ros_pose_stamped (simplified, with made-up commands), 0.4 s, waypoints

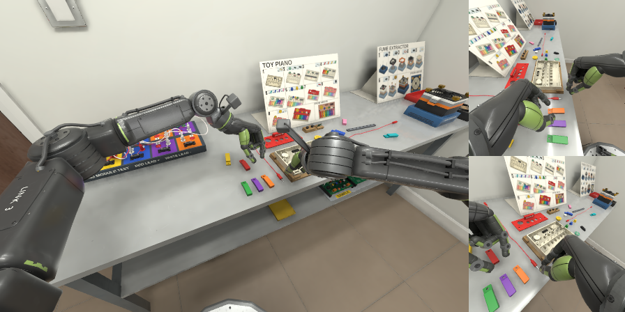R 484 -119 85, 22 32 -92, 83 -55 1, 0, tips 15 39 125, 17 52 126, 6 44 74, -10 41 66, -22 39 59. L 510 -22 103, -42 -39 -82, -74 67 7, 10, tips 14 -29 124, 16 -64 126, 6 -44 74, -10 -40 66, -22 -39 59. Base. Head 6 42. Camera 106 8 466, 74 7 -67, 10 -100 0
right_pose: {position: {x: 0.4837, y: -0.1190, z: 0.0852}, orientation: {x: -0.864, y: -0.464, z: -0.176, w: 0.090}}
right_gripper: {position: 0.0000}
right_thumb: {thumb_x: 0.0151, thumb_y: 0.0394, thumb_z: 0.1249}
right_index: {index_x: 0.0170, index_y: 0.0521, index_z: 0.1257}
right_middle: {middle_x: 0.0060, middle_y: 0.0438, middle_z: 0.0742}
right_ring: {ring_x: -0.0100, ring_y: 0.0405, ring_z: 0.0657}
right_little: {little_x: -0.0216, little_y: 0.0394, little_z: 0.0593}
left_pose: {position: {x: 0.5098, y: -0.0222, z: 0.1034}, orientation: {x: 0.396, y: -0.867, z: 0.093, w: 0.286}}
left_gripper: {position: 0.0095}
left_thumb: {thumb_x: 0.0141, thumb_y: -0.0293, thumb_z: 0.1244}
left_index: {index_x: 0.0160, index_y: -0.0640, index_z: 0.1259}
left_middle: {middle_x: 0.0065, middle_y: -0.0436, middle_z: 0.0744}
left_ring: {ring_x: -0.0096, ring_y: -0.0403, ring_z: 0.0656}
left_little: {little_x: -0.0216, little_y: -0.0391, little_z: 0.0594}
base: {forward: 0.0000, left: 0.0000, turn_left: 0.000}
head: {pan: 0.100, tilt: 0.733}

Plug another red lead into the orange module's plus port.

right_pose: {position: {x: 0.4896, y: -0.1129, z: 0.0478}, orientation: {x: -0.923, y: -0.328, z: -0.191, w: 0.062}}
right_thumb: {thumb_x: 0.0151, thumb_y: 0.0447, thumb_z: 0.1230}
right_index: {index_x: 0.0170, index_y: 0.0467, index_z: 0.1238}
right_middle: {middle_x: 0.0060, middle_y: 0.0438, middle_z: 0.0712}
right_ring: {ring_x: -0.0100, ring_y: 0.0405, ring_z: 0.0632}
right_little: {little_x: -0.0206, little_y: 0.0394, little_z: 0.0573}
left_pose: {position: {x: 0.5262, y: -0.0826, z: 0.0577}, orientation: {x: 0.255, y: -0.906, z: 0.077, w: 0.330}}
left_gripper: {position: 0.0075}
left_thumb: {thumb_x: 0.0149, thumb_y: -0.0309, thumb_z: 0.1238}
left_index: {index_x: 0.0159, index_y: -0.0630, index_z: 0.1251}
left_middle: {middle_x: 0.0065, middle_y: -0.0437, middle_z: 0.0745}
left_ring: {ring_x: -0.0097, ring_y: -0.0403, ring_z: 0.0657}
left_little: {little_x: -0.0210, little_y: -0.0391, little_z: 0.0593}
base: {forward: -0.0001, left: 0.0000, turn_left: 0.000}
